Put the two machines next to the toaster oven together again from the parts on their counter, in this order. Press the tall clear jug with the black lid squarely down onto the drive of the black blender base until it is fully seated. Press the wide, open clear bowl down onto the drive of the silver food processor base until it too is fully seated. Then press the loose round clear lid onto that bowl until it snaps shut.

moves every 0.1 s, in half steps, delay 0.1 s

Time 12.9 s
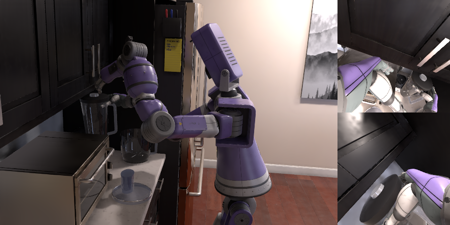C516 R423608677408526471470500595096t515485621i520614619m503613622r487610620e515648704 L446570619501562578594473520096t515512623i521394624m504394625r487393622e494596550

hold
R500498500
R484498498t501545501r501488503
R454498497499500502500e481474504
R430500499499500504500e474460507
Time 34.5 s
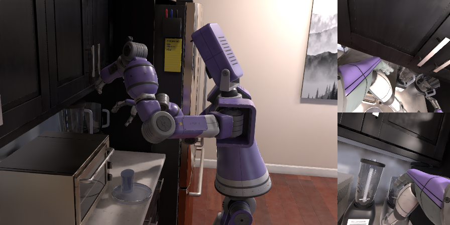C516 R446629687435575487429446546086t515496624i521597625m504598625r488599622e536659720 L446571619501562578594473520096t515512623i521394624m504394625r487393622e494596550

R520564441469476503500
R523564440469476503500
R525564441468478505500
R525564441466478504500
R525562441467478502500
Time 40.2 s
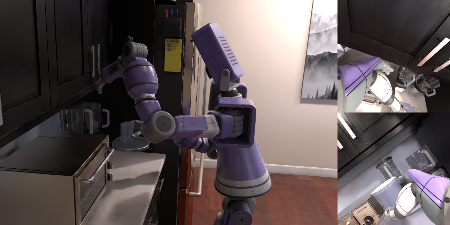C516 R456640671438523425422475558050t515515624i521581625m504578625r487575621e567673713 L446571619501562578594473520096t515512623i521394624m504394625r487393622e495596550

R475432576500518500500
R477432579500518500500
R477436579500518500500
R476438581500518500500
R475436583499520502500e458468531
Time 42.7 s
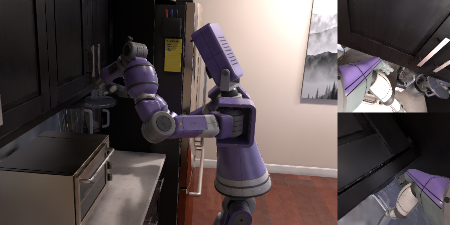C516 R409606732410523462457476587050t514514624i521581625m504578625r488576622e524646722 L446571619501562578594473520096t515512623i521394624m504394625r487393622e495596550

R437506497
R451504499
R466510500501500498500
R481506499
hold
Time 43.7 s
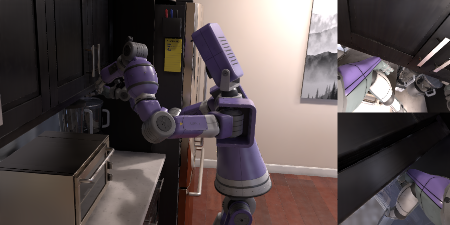C516 R394608732410523462457476587050t514514624i521581625m504578625r487576622e514636717 L446571619501562578594473520096t515512623i521394624m504394625r487393622e495596550

R499506502
R500506500
R500508500
R500512500
R497514501
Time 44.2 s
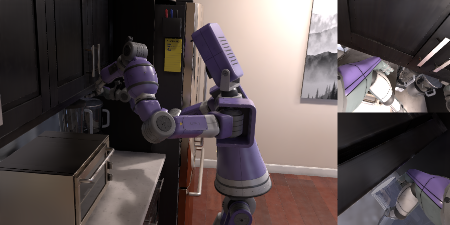C516 R394609732410521462458477588050t515514624i521581625m504578625r487575622e514637716 L446571619501562578594473520096t515512623i521394624m504394625r487393622e495596550

R497516501
R497520501
R496524500
R496528500
R496530500
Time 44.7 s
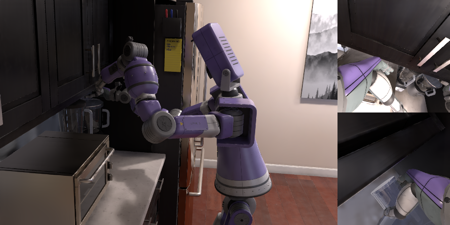C516 R394610732410520462458476587050t517515624i522581625m504578625r487575622e514638716 L447571619501562578594473520096t515512623i521394624m504394625r487393622e495596550

R494534500
R494536500
R494540500t502549481i498469493m500484496r500493498
R491544501
R491546501
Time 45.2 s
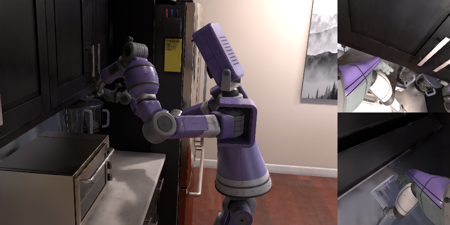C516 R394611732409519462458475587050t520516624i523582625m505578625r487575622e515638716 L447571618501562578594473520096t515512623i521394624m504394625r487393622e495596550

R491550501
R489552500
R489554500
R495504502500500500500 L492502503
hold
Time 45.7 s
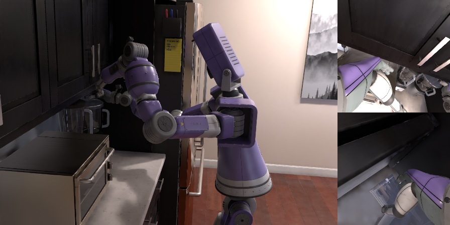C516 R394612732409518462458474587049t525517624i525583626m506579625r487575621e515639716 L447571618501562578594473520096t515512623i521394624m504394625r487393622e495596550

hold
R495508502497502497500
hold
hold
R495508502t499533491i498479497m500489498r501496500
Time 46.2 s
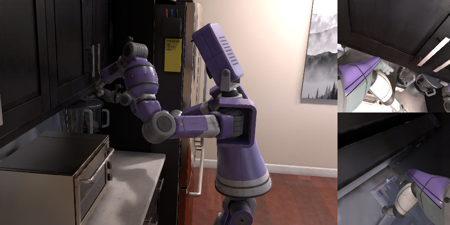C516 R394611732410518461458474587049t522517624i523583626m504578625r486574621e515639716 L447571619501562578594473520096t515512623i521394624m504394625r487393622e494596550

R497504503t500508499i500495500m500497500r500499500
R497504501t500499500i500501500m500501500r500501500
Rt500499500i500502500m500502500r500502500
R496502500t500500499i500503500m500503500r500503500
R501500503t500499500i500503500m500503500r500503500
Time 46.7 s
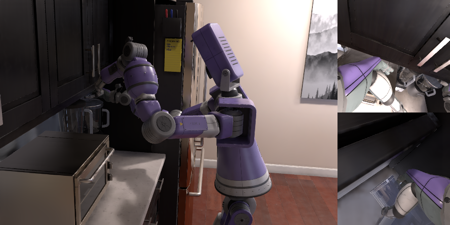C516 R394611732409518462458474587054t523513624i523584626m504579626r486575621e515639716 L446571619501562578594473520096t515512623i521394624m504394625r487393622e495596550

R522498509t498494500i500506500m500506500r500508500
R547496516t495488500i499511500m500511500r501512500
R576496518t494485500i499515500m500515500r501516500
R594494512i498510500m500513500r501514500
R601496498t497495500i499505500m500506500e573550532
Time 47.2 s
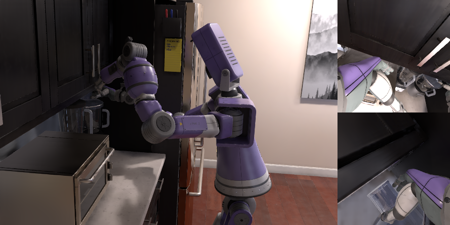C516 R403610735409518462458475587077t518502624i522597626m504591626r487588621e521645720 L446571619501562578594473520096t515512623i521394624m504394625r487393622e495596550

R602500485i499499500
R594502478i500498500
R582506476i500497500
R567506476i500497500
R551506479
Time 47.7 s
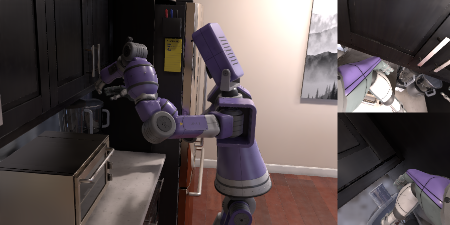C516 R428609732409518462459474587087t516496624i521599626m504597626r488597621e539657724 L446571619501562578594473520096t515512623i521394624m504394625r487393622e495596550

R528504487
hold
hold
hold
hold
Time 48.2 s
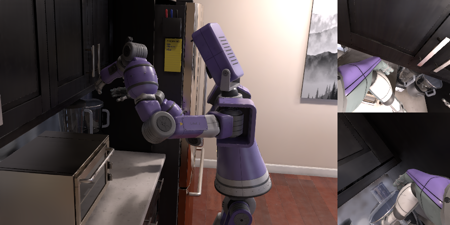C516 R435610729409518462458475587086t516496624i521597626m504597626r488597621e543660724 L446571619501562578594473520096t515512623i521394624m504394625r487393622e495596550

hold
hold
hold
hold
hold
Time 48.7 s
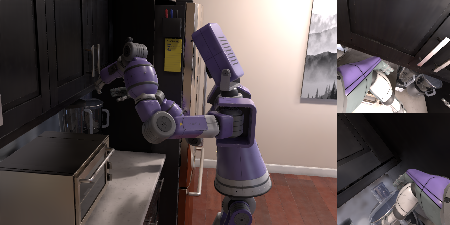C516 R435610729409518462458475587086t516496624i521597626m504597626r488597621e543660724 L446571619501562578594473520096t515512623i521394624m504394625r487393622e495596550

hold
hold
hold
hold
hold
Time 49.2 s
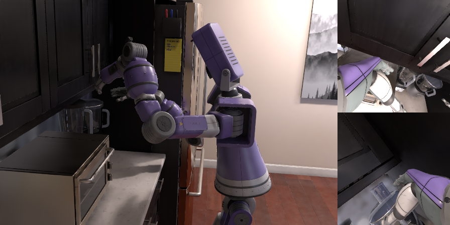C516 R435610729409518462458475587086t516496624i521597626m504597626r488597621e543660724 L446571619501562578594473520096t515512623i521394624m504394625r487393622e495596550

done
